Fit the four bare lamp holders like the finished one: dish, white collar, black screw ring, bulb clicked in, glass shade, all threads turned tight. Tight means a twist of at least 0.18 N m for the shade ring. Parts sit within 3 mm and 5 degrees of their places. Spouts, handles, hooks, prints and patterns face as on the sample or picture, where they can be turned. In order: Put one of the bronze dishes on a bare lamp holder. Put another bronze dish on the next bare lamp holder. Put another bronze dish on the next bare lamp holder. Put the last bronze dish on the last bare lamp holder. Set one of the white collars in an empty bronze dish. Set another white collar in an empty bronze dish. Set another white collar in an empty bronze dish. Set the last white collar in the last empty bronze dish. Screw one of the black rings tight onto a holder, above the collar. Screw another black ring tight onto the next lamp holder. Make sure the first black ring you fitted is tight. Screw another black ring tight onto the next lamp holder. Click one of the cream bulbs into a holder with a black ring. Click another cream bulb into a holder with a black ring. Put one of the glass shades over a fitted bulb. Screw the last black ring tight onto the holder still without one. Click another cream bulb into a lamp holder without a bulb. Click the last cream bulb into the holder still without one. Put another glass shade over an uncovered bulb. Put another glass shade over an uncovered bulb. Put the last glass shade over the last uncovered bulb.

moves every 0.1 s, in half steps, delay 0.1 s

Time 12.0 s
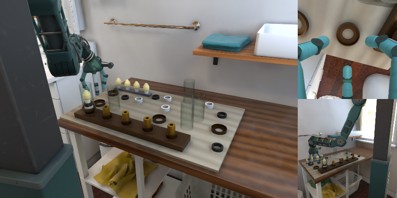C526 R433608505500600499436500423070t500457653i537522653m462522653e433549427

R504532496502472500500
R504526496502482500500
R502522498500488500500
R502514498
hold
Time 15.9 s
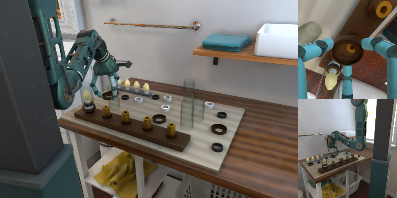C526 R456596464500600500454500411053t500465652i530517652m470518652e438556385

R488532497
R498518500498502500500
hold
R500500500500500500500
hold
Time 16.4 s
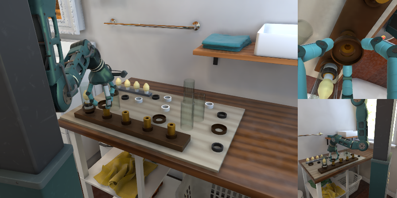C526 R452603462500600500448500415053t500465652i530517652m470518652e439556382

hold
R502500500
R504502498
R504504498
R500504500
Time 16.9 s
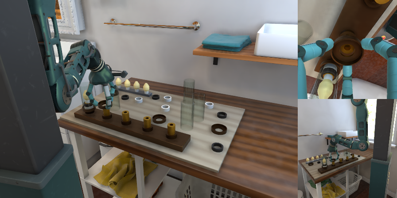C526 R453603461500600500448500414053t500465652i530517652m470518652e438556381

R500504500
R500504500
R500508500
R500510500
hold
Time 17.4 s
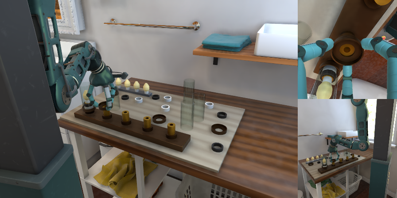C526 R453605461500600500448500414053t500465652i530517652m470517652e438556381

R500502500
hold
hold
R500508500
R500520500
R500526500
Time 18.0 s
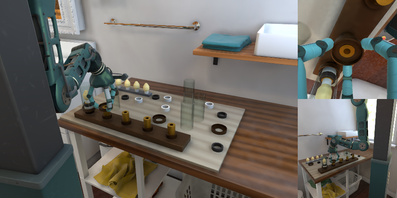C526 R453607461500600500448500414053t500465652i530517652m470517652e438556381

R500526500
R500522500
R500516500t500508498i490494497m510494497
R500508500t500503499i496498499m503498499
R500504500t500499500i501500500m499500500
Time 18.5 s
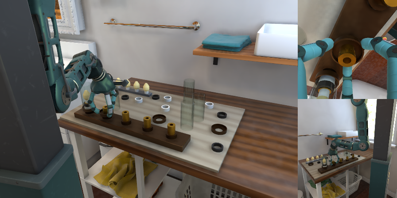C526 R453613461500600500448500414053t500465652i530517652m470518652e438556380

Rt500499500i501501500m499501500
Rt500498500i502501500m499501500
Rt500498500i502501500m498501500
Rt500494500i505503500m495503500
Ri505503500
hold
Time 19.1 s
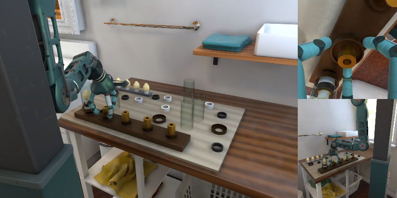C526 R453613461500600500448500414064t500459652i534520652m465520652e438556380

R500496500
R500482500
R502462500t500502500i499499500m501499500
R514438503500492500500t500503500i496497500m504498500
R528422508500486500500t500501500i499499500m501499500
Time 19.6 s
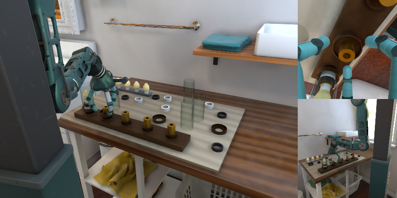C526 R453608461500600500449500414068t500458652i537521652m464521652e438556380

R537422526500486500500t500503499i495497499m504497499
R537434546500494500500t500499500i501501500m499501500
R522452571500512500500
R503470588498528500500t500499501
R487482597500534500500
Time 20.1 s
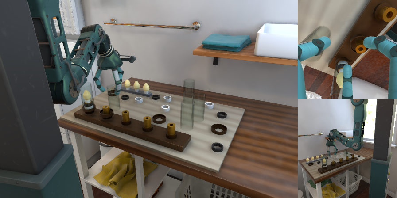C526 R460591473500600500449500414065t500459652i535520652m465520652e440557394

R481490599500536500500
R477494601500532500500
R476494603500524500500
R476498605502514500500
R476504605502508500500
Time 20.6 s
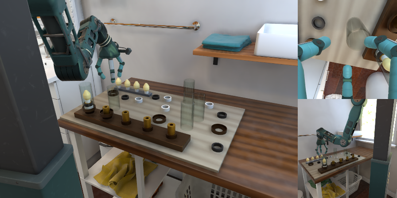C526 R455589500500600499428499431065t500459653i536521652m464521652e441551422

R476508605502506500500
R476510603502506500500
R479512591500506500500
R484512575
R489510555
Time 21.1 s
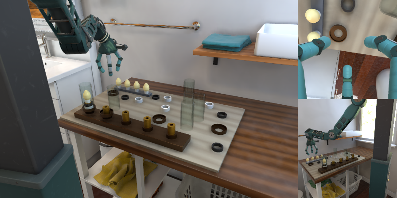C526 R449591527500600499424499435066t500459653i536521652m464521652e438536447

R494508532
R497504514502500500500
hold
hold
hold
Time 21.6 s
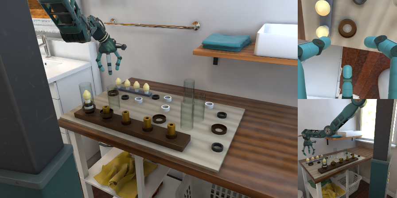C526 R448592533500600500424500435066t500459653i536521652m464521652e437528456

R500502500
R500510500e500510500
R500522500e500524500
R500538500e500538500
R500550500e500542500
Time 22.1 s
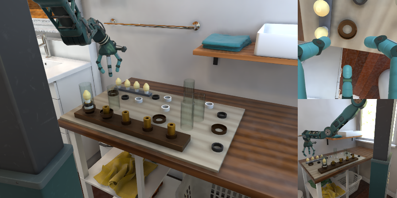C526 R448596533500600500424500435066t500459653i536521652m464521652e437531456

R500552500e500542500
R500546500e500540500
R500540502e500540500
R500542500e500542500
R500542500e500544500
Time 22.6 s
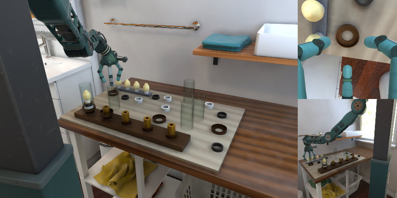C526 R448609533500600500424500435066t500459653i536521652m464521652e437542456

R500536500e500546498
R500522500e500540498
hold
hold
R500500500
